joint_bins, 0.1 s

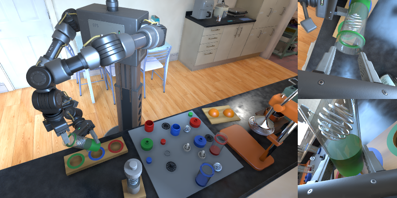R joints 51 15 -97 82 9 -12 -80, 556 117 92, 47 82 -32, 54 -55 -64, 56. L joints 101 -6 -122 54 -69 28 -58, 632 53 225, 0 0 -100, 51 86 0, 47. Torso joints 933. Base. Camera 945 514 835, -73 -22 -65, -34 94 5

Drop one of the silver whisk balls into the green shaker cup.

128 128 128 128 128 128 128 106 130 128 130 128 125 129 132 127 128 128 128 128
